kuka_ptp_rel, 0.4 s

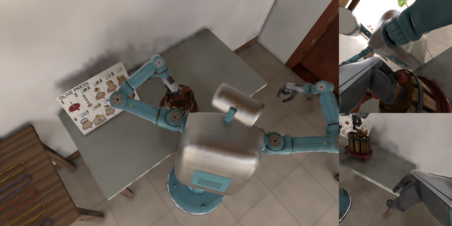R joints 113 81 -81 104 127 -77 -20, 459 -323 947, -26 23 -94, 64 77 1, 14, tips 15 26 124, 15 67 125, 6 44 74. L joints 114 89 -73 126 150 -96 -69, 294 289 976, -7 -12 -99, 48 87 -15, 0, tips 21 -44 81, 16 -66 128, 6 -43 74. Torso joints 147. Base. Camera -347 160 2107, 42 10 -90, 25 -97 1

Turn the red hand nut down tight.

R: GRIP(14.2)
L: PTP_REL {A1 0.09, A2 0.10, A3 0.28, A4 1.38, A5 0.33, A6 0.95, A7 0.92}
L: SET_index({index_x 2.2, index_y 6.6, index_z -4.5})
